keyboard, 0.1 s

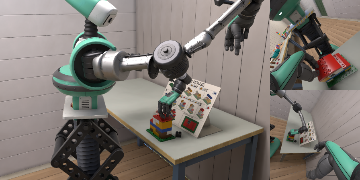R 360 140 945, 0 100 1, 7 -1 100, 77, tips 15 1 124, 24 93 125, 6 92 125, -10 40 66, -22 39 59. L 154 531 1259, 0 100 0, 91 0 42, 7, tips 15 -35 125, 23 -54 124, 6 -59 125, -10 -40 66, -21 -39 59. Base. Camera 1426, 0 30 96, 100 1 0

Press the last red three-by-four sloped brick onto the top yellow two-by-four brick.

L> f2 z5 index 0 -1 0
